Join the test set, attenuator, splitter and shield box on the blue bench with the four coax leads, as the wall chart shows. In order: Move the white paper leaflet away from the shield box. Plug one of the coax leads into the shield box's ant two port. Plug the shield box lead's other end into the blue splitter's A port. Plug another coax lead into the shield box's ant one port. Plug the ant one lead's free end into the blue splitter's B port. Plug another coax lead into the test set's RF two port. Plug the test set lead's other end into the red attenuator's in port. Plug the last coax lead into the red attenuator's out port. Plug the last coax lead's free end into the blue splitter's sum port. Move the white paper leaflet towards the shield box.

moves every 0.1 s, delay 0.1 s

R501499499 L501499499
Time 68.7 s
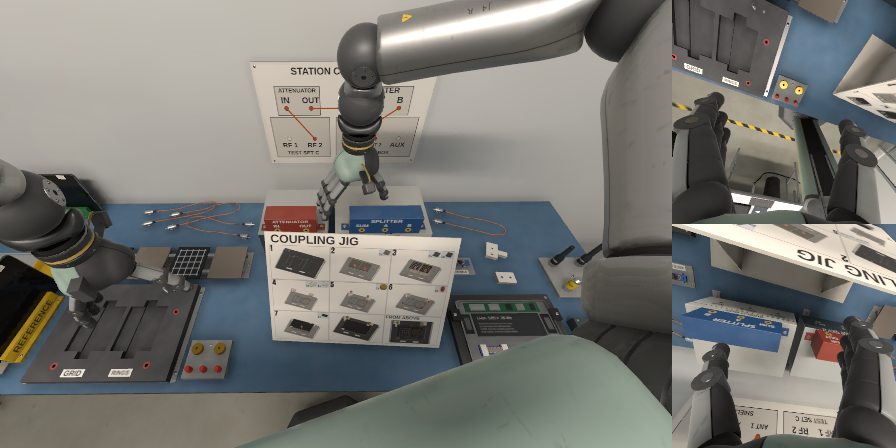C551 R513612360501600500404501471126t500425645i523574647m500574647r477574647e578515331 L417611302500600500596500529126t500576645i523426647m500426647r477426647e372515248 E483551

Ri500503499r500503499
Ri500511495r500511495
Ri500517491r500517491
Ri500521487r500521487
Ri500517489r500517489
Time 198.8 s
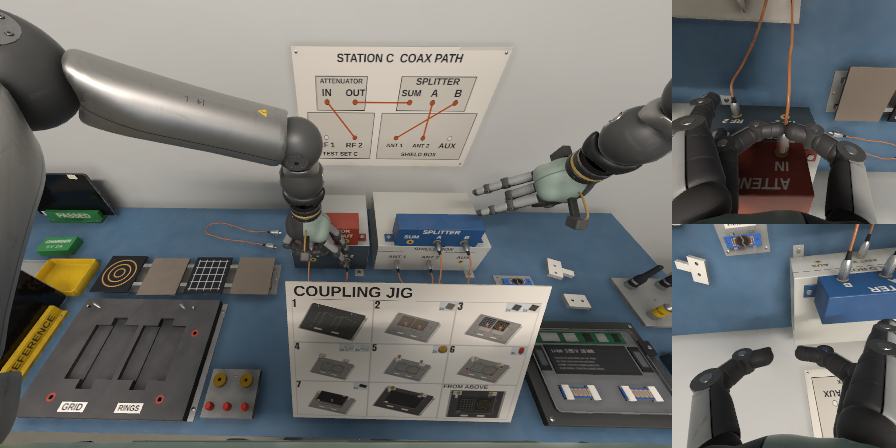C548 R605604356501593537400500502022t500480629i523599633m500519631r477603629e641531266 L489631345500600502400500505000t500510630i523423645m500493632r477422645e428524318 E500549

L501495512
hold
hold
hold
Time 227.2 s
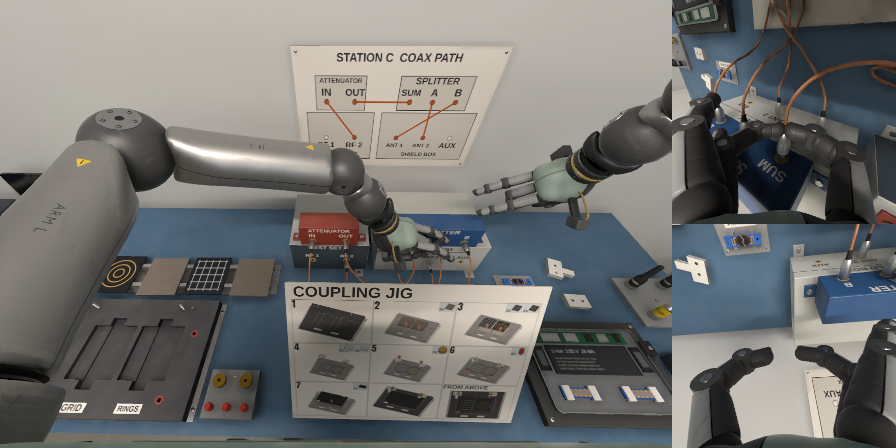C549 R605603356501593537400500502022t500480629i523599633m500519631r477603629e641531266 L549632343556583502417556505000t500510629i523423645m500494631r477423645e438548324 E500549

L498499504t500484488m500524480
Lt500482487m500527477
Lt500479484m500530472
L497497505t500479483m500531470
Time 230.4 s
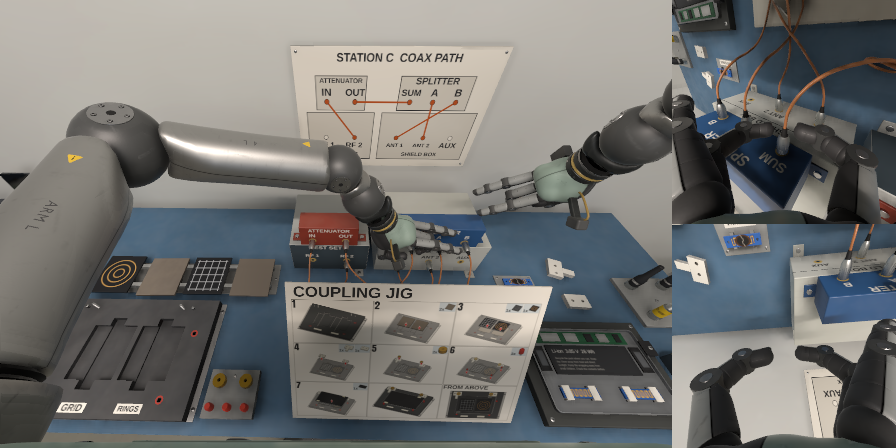C549 R605603356501593537400500502022t500480629i523599633m500519631r477603629e641531266 L548630342556583503417556505028t500524630i523401632m500478630r477399631e437546323 E500549

L499468494500503501500t500501499
L499466494500509503500r500496497e506473497
L499470497500517504500r500498498
L498470496501525506500
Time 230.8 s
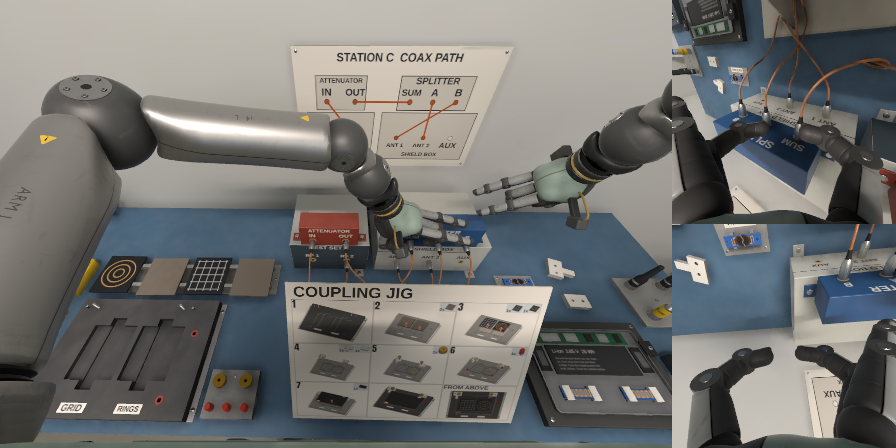C549 R605603356501593537400500502022t500480629i523599633m500519631r477603629e641531266 L548617341553585496417553517030t500525629i523397629m500477631r477398629e439536322 E500549

L497468492501531508500
L493471483502534508500
L490476474503534508500e529463486
L487479469504534508500
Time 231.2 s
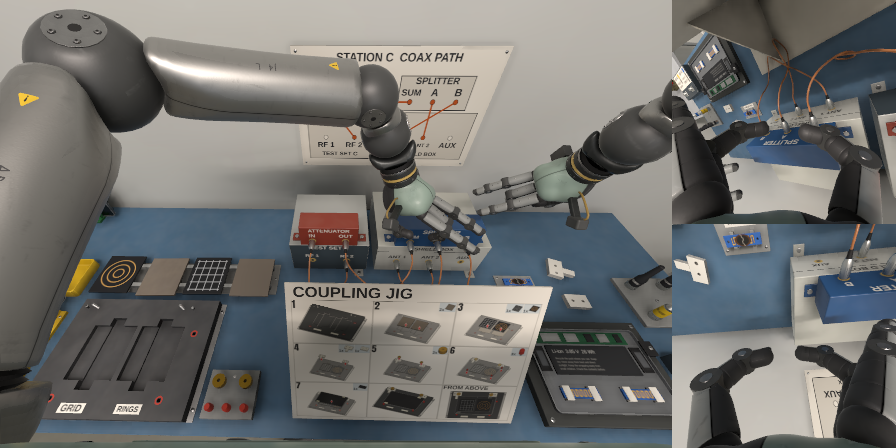C549 R604604356501593537400500502022t500480629i523599633m500519631r477603629e641531265 L545606335539590478427544552030t500525629i523397629m500477631r477397629e447525319 E500549

L487480467505534507500
L487481467506534506500
L487482467506534505500
L488482468506532504500
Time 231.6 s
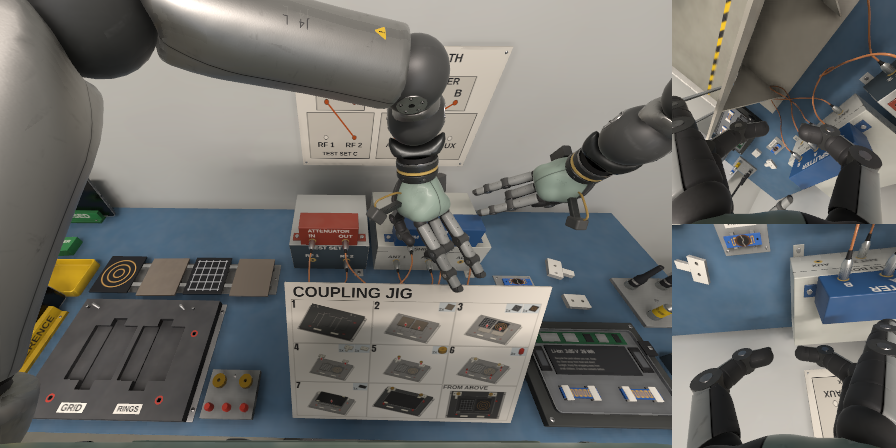C549 R604604356501593537400500502022t500480629i523599633m500519631r477603629e641531266 L540598321516595472459532586030t500525629i523397629m500477631r477397629e457509311 E500549

L488483470506530504500
L489486475506525503500e512473475
L492490481504518501500
L495494489502510501500
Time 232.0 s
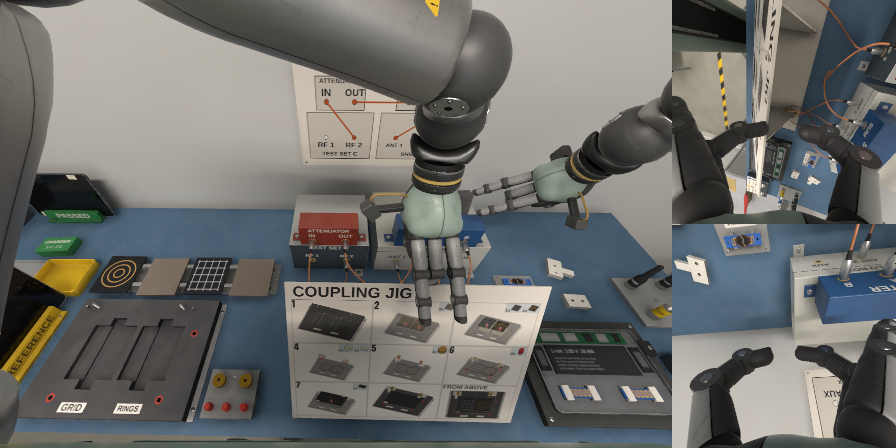C549 R604604356501593537400500502022t500480629i523599633m500519631r477603629e640531266 L535592310501598478497522597030t500525629i523397629m500477631r477397629e462496301 E500549

hold
hold
hold
hold
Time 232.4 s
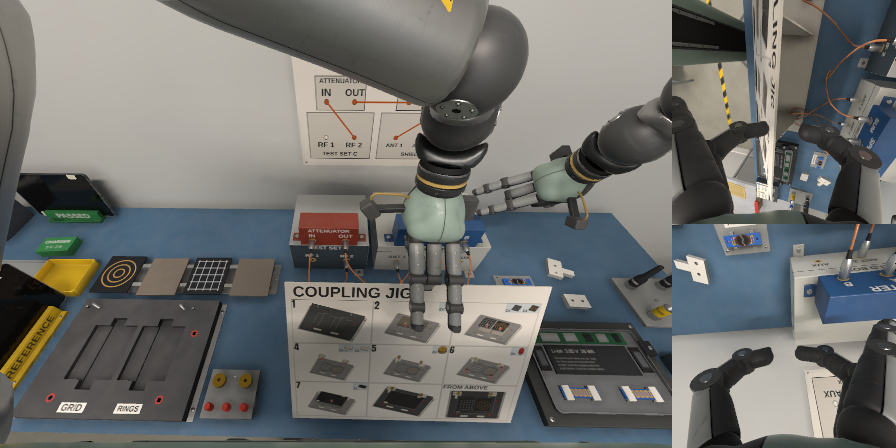C549 R604604356501593537400500502022t500480629i523599633m500519631r477603629e640531266 L535591308499598479502521598030t500525629i523397629m500477631r477397629e463493298 E500549

hold
L499499498
L499499498
hold
hold
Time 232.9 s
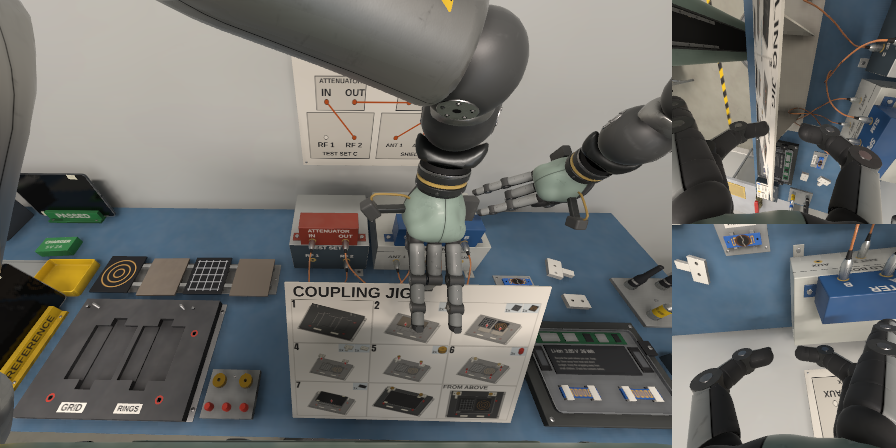C549 R604604356501593537400500502022t500480629i523599633m500519631r477603629e641531266 L535591308499598479502521598030t500525629i523397629m500477631r477397629e463493298 E500549

L499509493t500499500m500502500
L499519487t500495500m500505500
L499524485m500505500
L498523486t500499499m500503498
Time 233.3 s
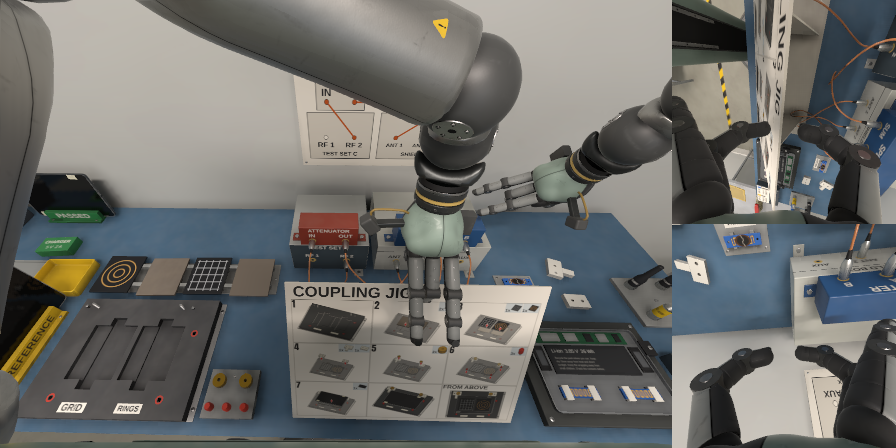C549 R604604356501593537400500502022t500480629i523599633m500519631r477603629e641531266 L535596305499598479502521598026t500523629i523397629m500479631r477397629e463495300 E500549

L498519488t500493497i500503502m500512494r500504503
L499514490t500499500i500501500m500501500r500499500
L499507494t500498499i500501500m500505499r500501501
L499502497t500501501i500498498m500495503r500498498
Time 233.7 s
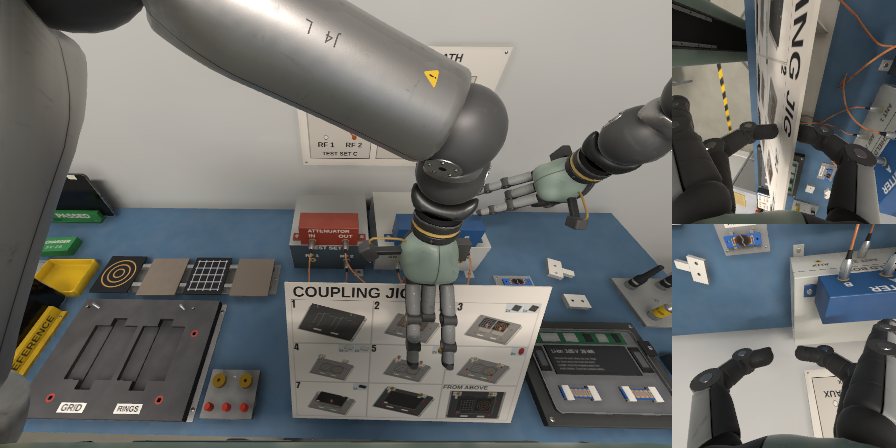C549 R604604356501593537400500502022t500480629i523599633m500519631r477603629e641531266 L535604300499598479502521598015t500519628i523400631m500486628r477399630e464499303 E500549

Lt500501501
Li500499500r500499499
Li500499500
hold
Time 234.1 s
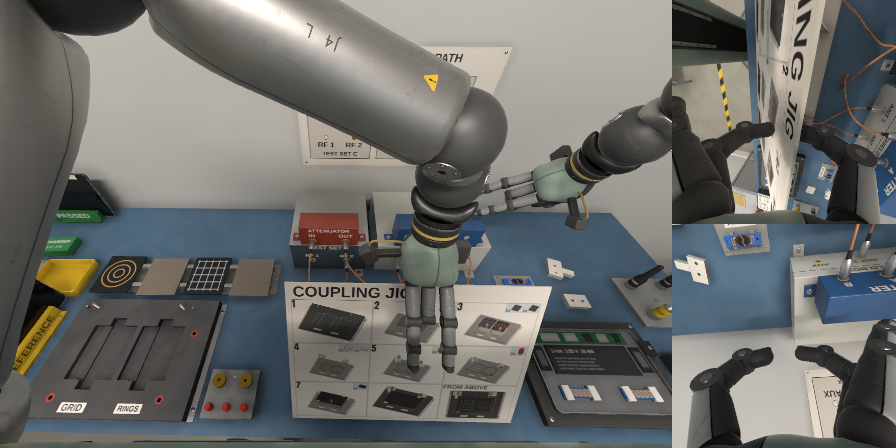C549 R604604356501593537400500502022t500480629i523599633m500519631r477603629e641531266 L535604300499598479502521598019t500519629i523397629m500482630r477398629e464500303 E500549

L498500500
hold
hold
L499499499
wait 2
Lt500496500m500503500
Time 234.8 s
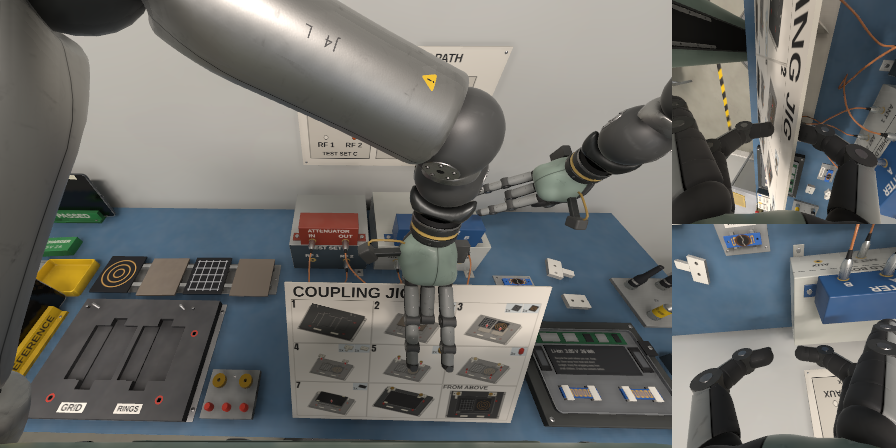C549 R604604356501593537400500502022t500480629i523599633m500519631r477603629e641531266 L535605301499598479502521598020t500520629i523397629m500482630r477397629e464500303 E500549

Lt500494500m500505500
hold
Lt500496500m500505500
Lt500497500m500505500
Lt500497500m500505500
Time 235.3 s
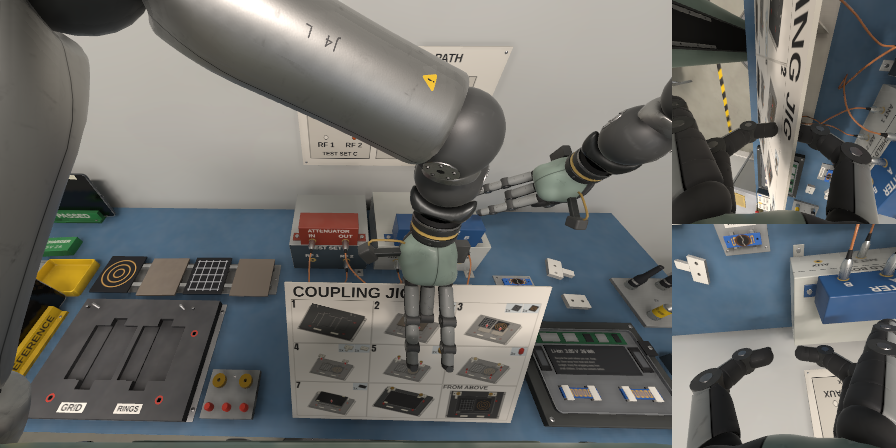C549 R604604356501593537400500502022t500480629i523599633m500519631r477603629e641531266 L535605301499598479502521598010t500515629i523397629m500487630r477397629e464500303 E500549

Lt500497500m500505500
Lt500496500m500500501
Lt500496500m500499500
Lt500496500
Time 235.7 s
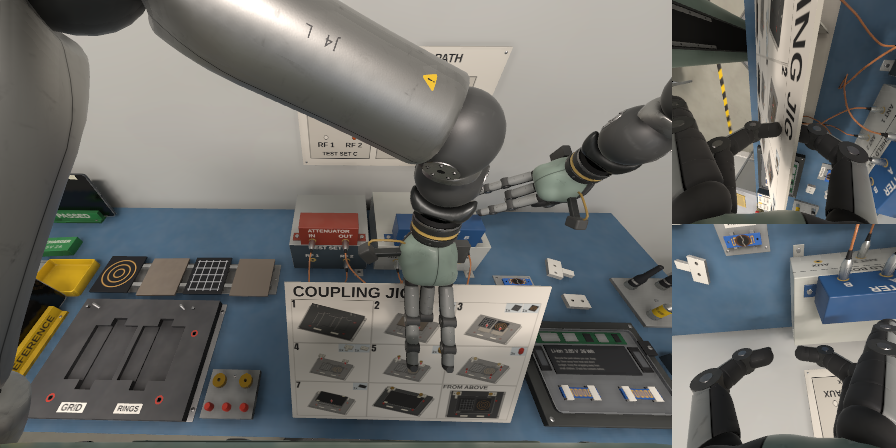C549 R604604356501593537400500502022t500480629i523599633m500519631r477603629e641531266 L535604301499598479502521598004t500512629i523397629m500490631r477397629e464500303 E500549

Lt500498499
Lt500497497i500501501m500509495r500502502
Lt500493494i500504504m500516490r500505504
Lt500490492i500507506m500521486r500506505
